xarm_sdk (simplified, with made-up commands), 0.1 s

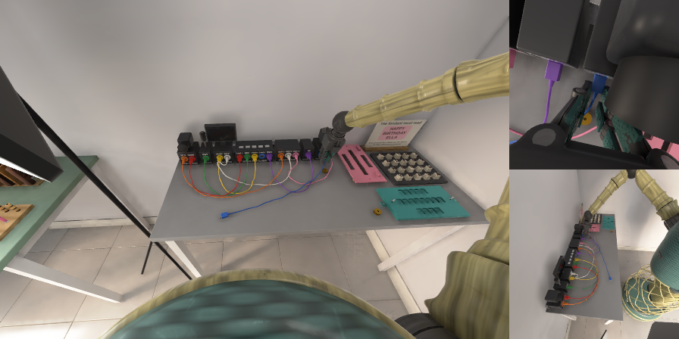R 791 -395 58, 19 0 -98, 0 -100 0, 19. Base. Camera 131 -5 645, 71 -3 -71, -5 -100 0
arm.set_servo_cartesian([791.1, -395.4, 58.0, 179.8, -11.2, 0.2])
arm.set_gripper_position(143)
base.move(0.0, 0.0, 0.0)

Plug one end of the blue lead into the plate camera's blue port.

arm.set_servo_cartesian([790.9, -394.0, 58.4, 179.8, -12.2, 0.7])
arm.set_gripper_position(220)
base.move(-0.1, 0.0, 0.0)
